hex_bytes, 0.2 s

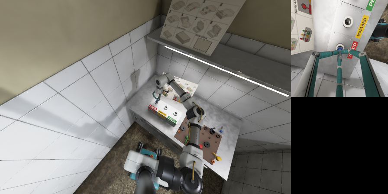R 125 888 537, 0 100 1, -76 0 -65, 6, tips 0 -7 199, 9 5 199, -10 6 199. Base. Camera 1097, 0 85 53, 100 0 0

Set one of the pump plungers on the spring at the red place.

8077FD8067E180C800FAC800800800800800800800800800800800800
